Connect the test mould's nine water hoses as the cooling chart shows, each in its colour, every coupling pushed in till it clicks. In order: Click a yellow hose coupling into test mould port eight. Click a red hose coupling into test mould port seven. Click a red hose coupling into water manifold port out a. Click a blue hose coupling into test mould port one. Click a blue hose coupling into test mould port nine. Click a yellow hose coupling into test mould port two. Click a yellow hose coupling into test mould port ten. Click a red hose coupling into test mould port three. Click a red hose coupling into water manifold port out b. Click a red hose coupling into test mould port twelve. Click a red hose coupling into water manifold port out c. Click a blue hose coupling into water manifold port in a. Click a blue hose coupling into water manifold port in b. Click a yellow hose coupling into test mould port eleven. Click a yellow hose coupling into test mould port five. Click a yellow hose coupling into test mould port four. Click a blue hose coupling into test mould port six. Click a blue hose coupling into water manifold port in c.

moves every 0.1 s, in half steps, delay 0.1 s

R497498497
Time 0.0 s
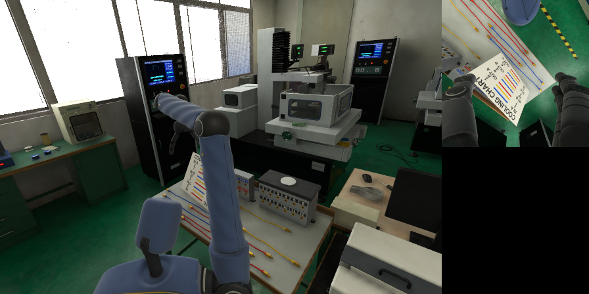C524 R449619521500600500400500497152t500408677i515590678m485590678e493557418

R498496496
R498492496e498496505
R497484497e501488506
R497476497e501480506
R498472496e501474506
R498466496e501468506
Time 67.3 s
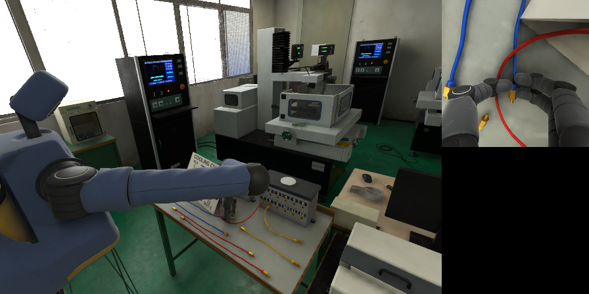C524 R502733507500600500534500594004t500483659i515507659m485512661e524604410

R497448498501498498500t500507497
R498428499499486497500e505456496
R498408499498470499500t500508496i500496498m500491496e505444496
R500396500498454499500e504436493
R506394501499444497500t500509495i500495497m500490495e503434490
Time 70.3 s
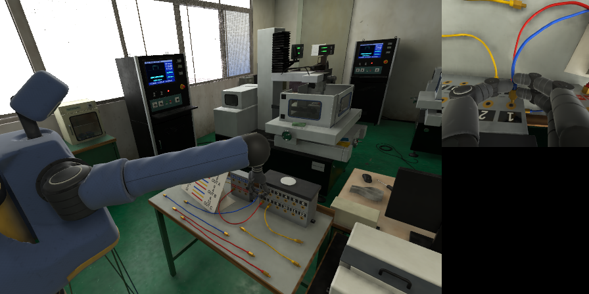C524 R547702515502600502423500564002t500484659i515505659m485512662e524577413

R504496505
R504496505
R503496507
R502496508
R502496508
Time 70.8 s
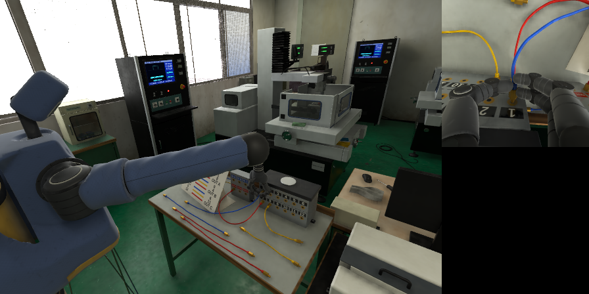C524 R549701517502600503423500564002t500484659i515505659m485512662e523577415

R504496509e495500520
R505496510
R507496511
R507496511
R511496513
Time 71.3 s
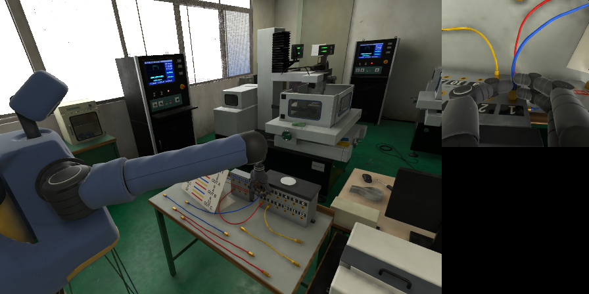C524 R550702518502600502423500564002t500484659i515505659m485512662e523576418

R511496516
R511496516
R511496516
R513496517
R514496520
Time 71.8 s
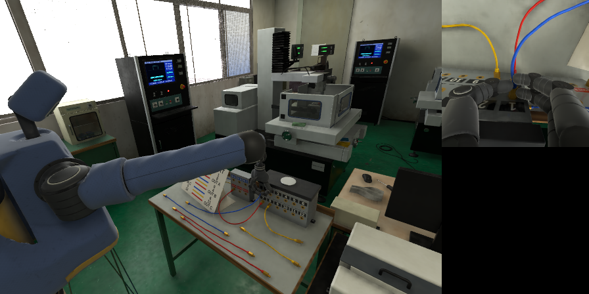C524 R551702520502600502423500564001t500484659i515504658m485512661e522577420

R499498502
R497496501
hold
hold
hold
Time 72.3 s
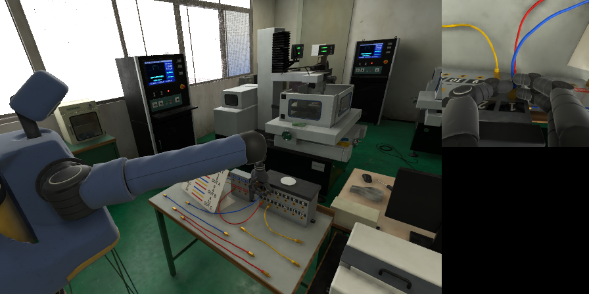C524 R551702520502600502423500564001t500484660i515504658m485512661e522577419

R500496504
R498496503
R496496500
R493496496
hold
hold
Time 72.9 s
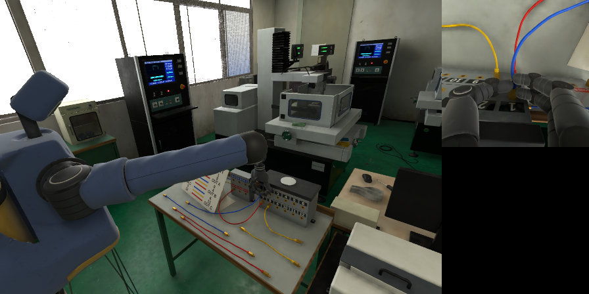C524 R551702520502600503423500564001t500484660i515504658m485512661e523577418

hold
Rt500515491i500493496m500486493
Rt500507495i500503499m500495496
Rt500496498i500514501m500506498
Rt500491500i500518501m500511498
Rt500490501i500517502m500512499
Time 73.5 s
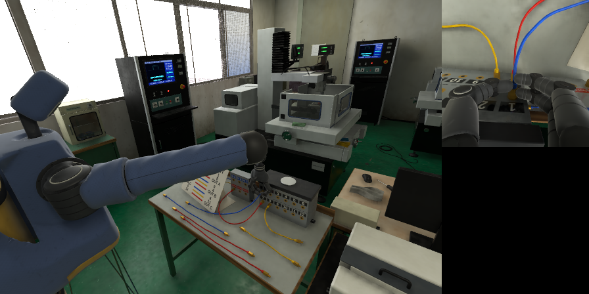C524 R551702519502600503423500564004t500484659i515509658m485513661e523577418

Rt500494500i500509501m500508500
Ri500503500
Rm500500501
R493496496i500499500
R486496489
